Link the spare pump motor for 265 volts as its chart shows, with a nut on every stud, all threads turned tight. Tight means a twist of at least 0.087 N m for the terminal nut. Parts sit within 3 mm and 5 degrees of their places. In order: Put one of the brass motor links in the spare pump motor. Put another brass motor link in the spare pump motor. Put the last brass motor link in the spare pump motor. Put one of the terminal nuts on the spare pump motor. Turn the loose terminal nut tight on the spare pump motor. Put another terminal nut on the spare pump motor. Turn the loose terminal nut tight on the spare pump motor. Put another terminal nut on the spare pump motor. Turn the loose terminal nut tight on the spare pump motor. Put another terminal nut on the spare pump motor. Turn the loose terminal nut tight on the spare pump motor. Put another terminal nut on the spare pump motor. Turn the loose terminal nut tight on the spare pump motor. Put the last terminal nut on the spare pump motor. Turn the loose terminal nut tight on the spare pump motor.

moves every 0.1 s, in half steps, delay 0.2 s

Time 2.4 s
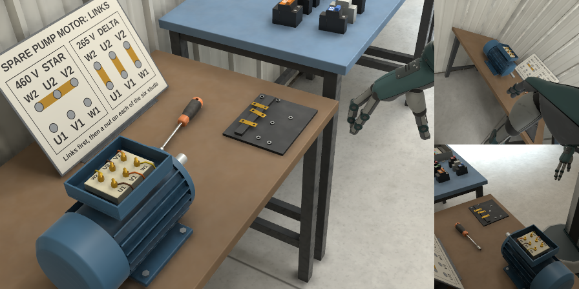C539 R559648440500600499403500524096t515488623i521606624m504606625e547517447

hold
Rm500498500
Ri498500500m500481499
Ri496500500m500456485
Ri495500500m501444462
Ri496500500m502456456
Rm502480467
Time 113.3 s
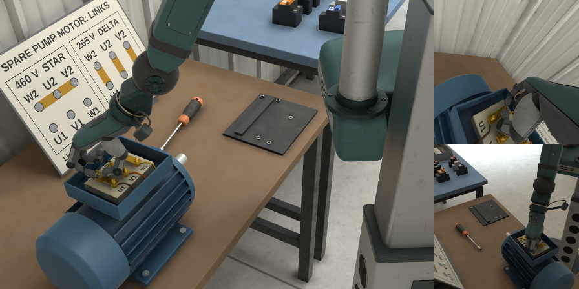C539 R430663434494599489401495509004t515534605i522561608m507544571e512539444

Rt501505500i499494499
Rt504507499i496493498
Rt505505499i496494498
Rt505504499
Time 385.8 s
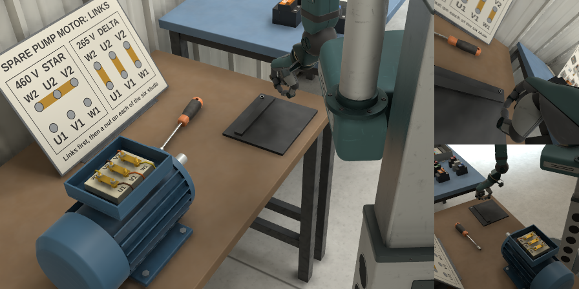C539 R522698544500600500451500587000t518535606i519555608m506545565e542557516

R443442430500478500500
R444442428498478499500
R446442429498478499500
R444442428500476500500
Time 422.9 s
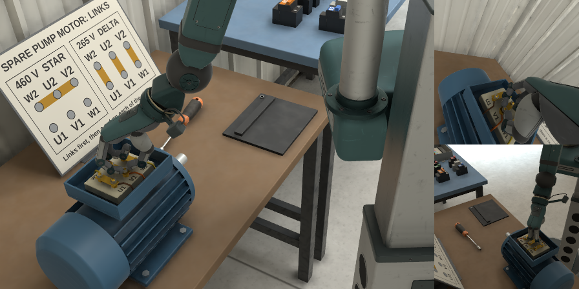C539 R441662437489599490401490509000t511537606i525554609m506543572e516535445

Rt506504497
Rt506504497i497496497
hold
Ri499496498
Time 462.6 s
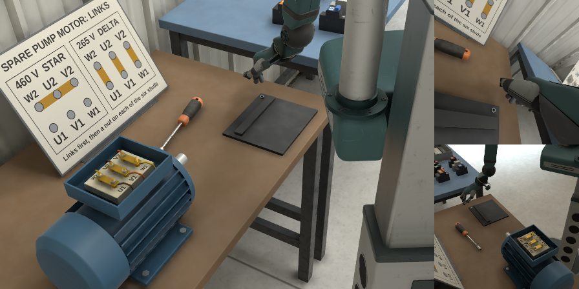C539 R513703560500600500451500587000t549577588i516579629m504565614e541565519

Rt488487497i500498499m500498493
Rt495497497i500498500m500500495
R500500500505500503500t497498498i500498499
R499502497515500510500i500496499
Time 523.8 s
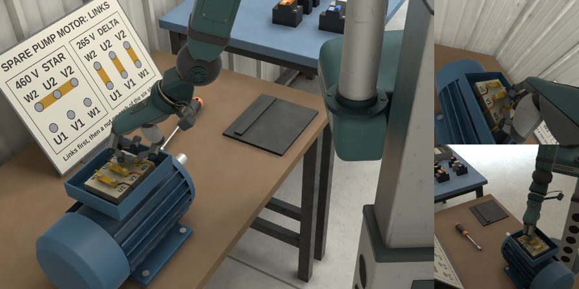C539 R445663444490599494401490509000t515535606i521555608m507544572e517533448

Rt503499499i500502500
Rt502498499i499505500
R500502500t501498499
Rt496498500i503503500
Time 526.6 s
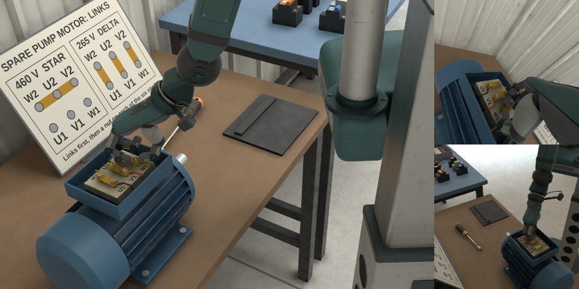C539 R446663444490599494401490509004t514533605i524560608m507544572e517534448

Rt504507499i496493498
Rt505505499i496494498
hold
Rt505504498i497497498
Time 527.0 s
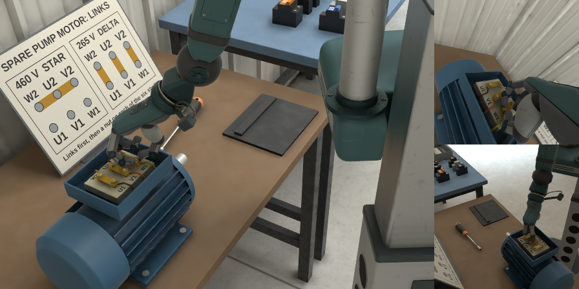C539 R446663444490599494401490509000t510537605i526553607m507544572e517534448

Rt506504498
Rt506504498i496497498
Rt506504498i496497498
Rt506504497
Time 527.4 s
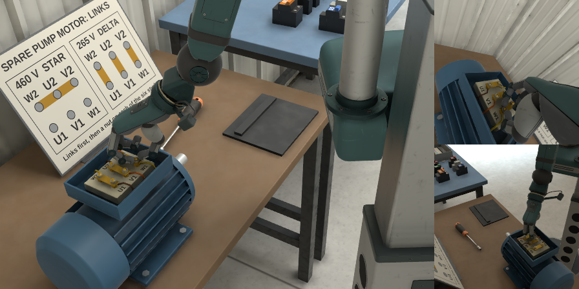C539 R446663444490599494401490509000t512536606i524554608m507544572e517533448

Rt506504497i498496498
hold
Rt503500500i499501500
Rt502499499i498503499
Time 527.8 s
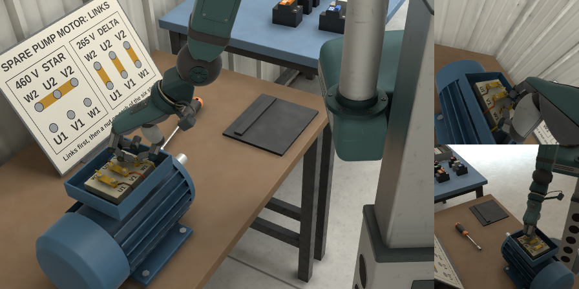C539 R446663444490599494401490509000t517535606i520555609m507544572e517533448

Rt502498499i498505499
Rt500498500i500504500
Rt495499500i504502500
Rt491500500i508499500
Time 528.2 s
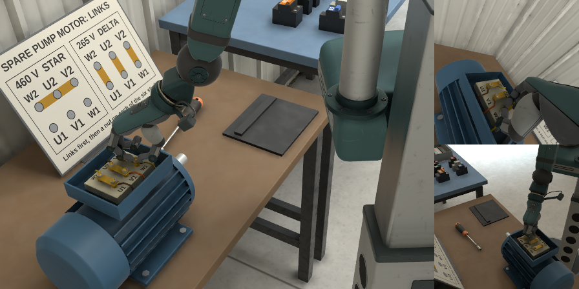C539 R446663444490599494401490509002t520534605i518558608m507544572e517534448

R500500500t489502500i509497500
Rt493503500i506496500
Rt498504500i501495499
Rt503506499i497493498
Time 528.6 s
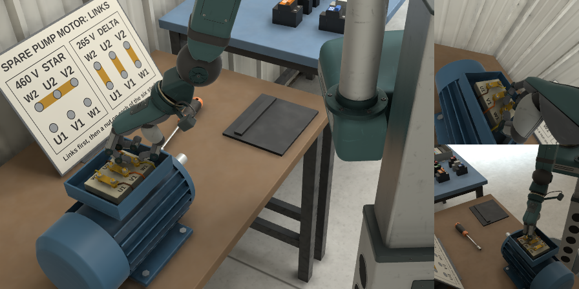C539 R446663444490599494401490509003t512534605i525559608m507544572e517534448

Rt505506499i496493498
hold
Rt505504499i497497499
Rt505504498i496497498
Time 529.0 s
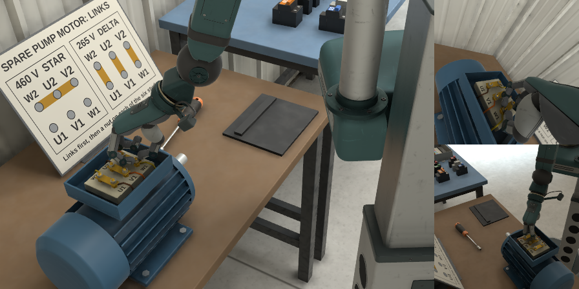C539 R446663444490599494401490509000t510537606i526553607m507544572e517534448

Rt506503498i496498498
Rt507504497i496497497
Rt507504497i497497497
Rt506505497i497497497
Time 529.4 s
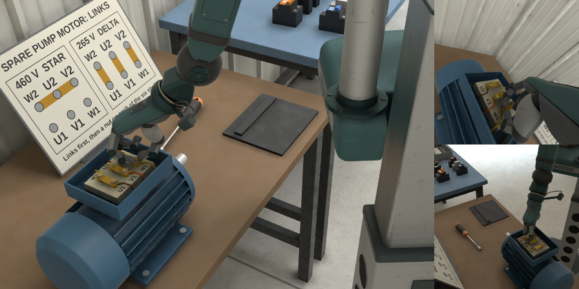C539 R446663444490599494401490509000t512536607i523554609m507544572e517533448

Rt505505497i498496498
Rt504505498
Rt502499500i499501500
Rt503498499i500505500
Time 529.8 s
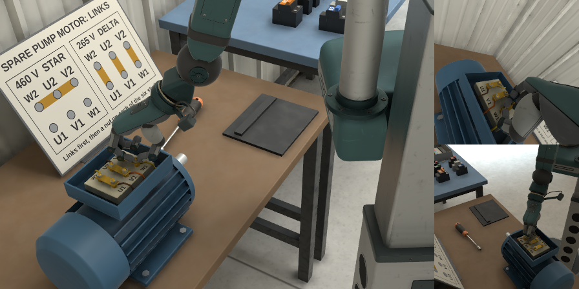C539 R446663444490599494401490509000t517535606i519556608m507544572e517534448

Rt501498499
Rt497498500i502504500
Rt492500500i506500500
Rt489502501i509497500
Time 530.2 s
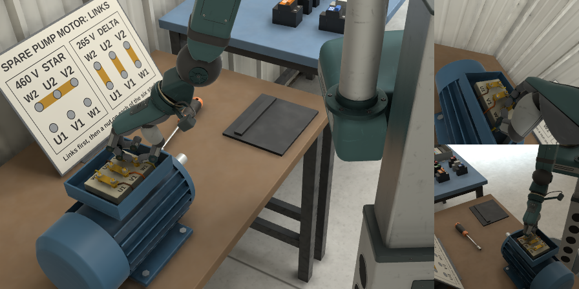C539 R445663444490599494401490509003t520534605i518559608m507544572e517534448

Rt491503500i507496500
Rt496503500i503495499
Rt501505499i498494499
Rt504506499i496493498
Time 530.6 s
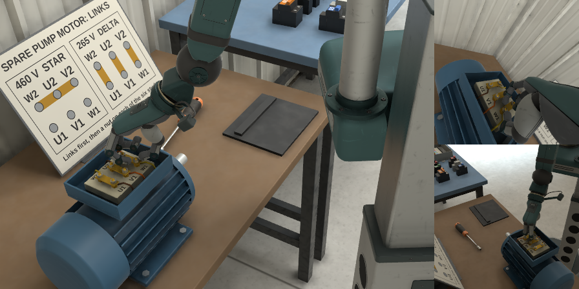C539 R445663444490599494401490509002t510534606i527558608m507544572e517534448

Rt505505499
hold
Rt505504498
Ri497497498
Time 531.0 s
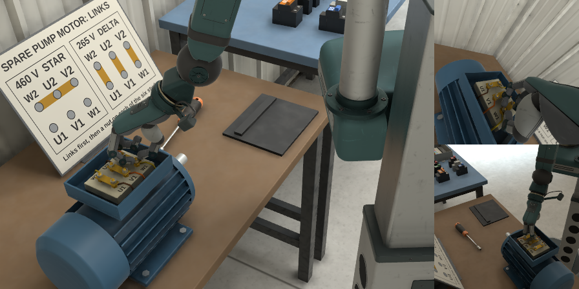C539 R446663444490599494401490509000t510537606i525553608m507544572e517534448

Rt505504498
Rt506504498
Ri497497498
hold
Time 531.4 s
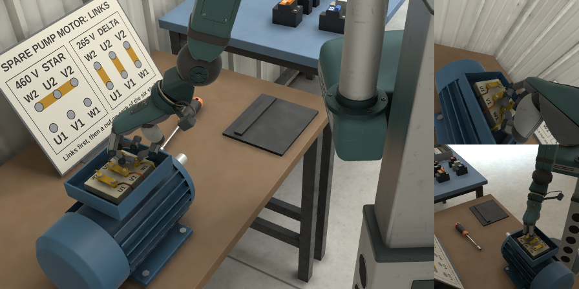C539 R446663444490599494401490509000t511536606i524554608m507544572e517534448

Rt504504497
Rt501500499i500501499
Rt500499499i501504499
Rt500498499i502505499
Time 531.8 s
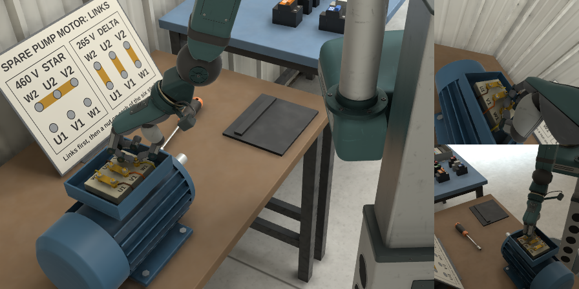C539 R446663444490599494401490509000t514536606i521555609m507544572e517534448

Rt498498499i502504500
Rt496499500i504501500
Rt494501500i505498500
Rt494502500
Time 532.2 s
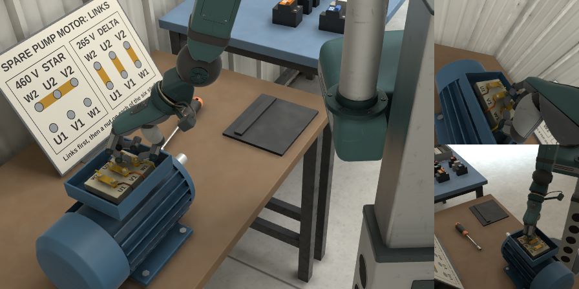C539 R445663444490599494401490509003t514534605i523559607m507544572e517534448

Rt497502500i501496500
Rt501504500i498495500
Rt505506499i497493499
Rt505506499i496494498
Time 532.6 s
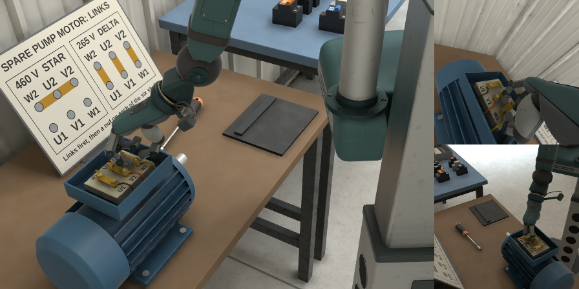C539 R445663444490599494401490509001t508535605i528557608m507544572e517534448

R500500500t505504499
hold
hold
Ri498496498
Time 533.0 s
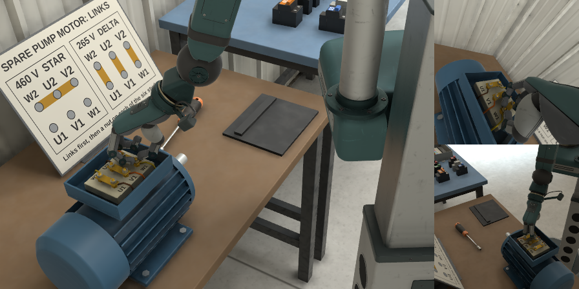C539 R446663444490599494401490509000t511537606i525554608m507544572e517534448

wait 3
Ri498496498
hold
Rt502503498i500498498
Rt499500499i502501499
Rt498498499i504504499
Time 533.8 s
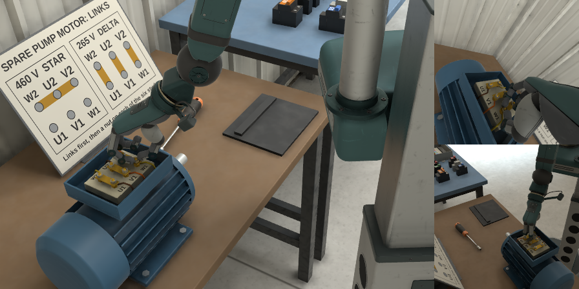C539 R446663444490599494401490509000t512537606i524554609m507544572e517534448

Rt499498499i502504500
Rt502497500i498504500
Rt506498500i495503500
Rt507498500i493503500
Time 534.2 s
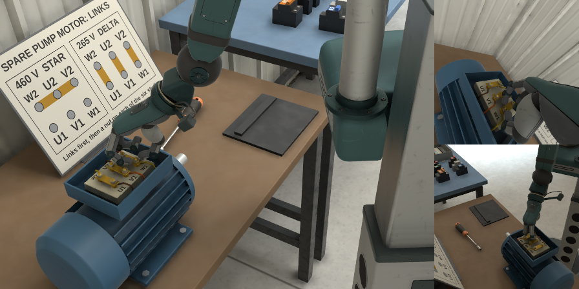C539 R446663444490599494401490509001t510535605i527558608m507544572e517534448

Rt499500500i501500500
Rt500499501i498502500m500500501
Rt501498501i497502500m499500502
hold
